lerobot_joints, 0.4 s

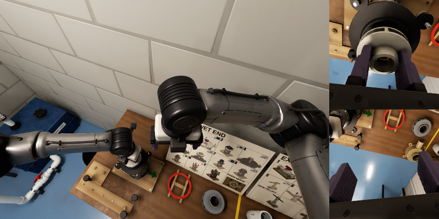R joints 78 19 -66 121 91 -113 100, 378 -31 490, 0 0 -100, 0 -100 0, 94. L joints 74 37 -105 113 68 -73 -119, 418 138 225, 0 0 -100, -34 -94 0, 38. Torso joints 520. Base. Camera 230 -1 876, 54 -1 -84, -2 -100 0
{"right_j1.pos": 78.3, "right_j2.pos": 19.5, "right_j3.pos": -66.0, "right_j4.pos": 121.3, "right_j5.pos": 90.7, "right_j6.pos": -112.8, "right_j7.pos": 99.6, "right_grip.pos": 100, "left_j1.pos": 74.3, "left_j2.pos": 37.3, "left_j3.pos": -105.3, "left_j4.pos": 113.4, "left_j5.pos": 67.7, "left_j6.pos": -73.0, "left_j7.pos": -118.9, "left_grip.pos": 41, "t1.pos": 519.9, "forward.pos": 0.0, "left.pos": 0.0, "turn_left.pos": 0.0}

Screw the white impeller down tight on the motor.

{"right_j1.pos": 78.2, "right_j2.pos": 19.5, "right_j3.pos": -66.0, "right_j4.pos": 121.4, "right_j5.pos": 90.6, "right_j6.pos": -112.8, "right_j7.pos": 99.6, "right_grip.pos": 100, "left_j1.pos": 76.1, "left_j2.pos": 36.8, "left_j3.pos": -107.2, "left_j4.pos": 113.6, "left_j5.pos": 68.5, "left_j6.pos": -72.4, "left_j7.pos": -136.5, "left_grip.pos": 57, "t1.pos": 520.1, "forward.pos": -0.1, "left.pos": 0.0, "turn_left.pos": 0.0}
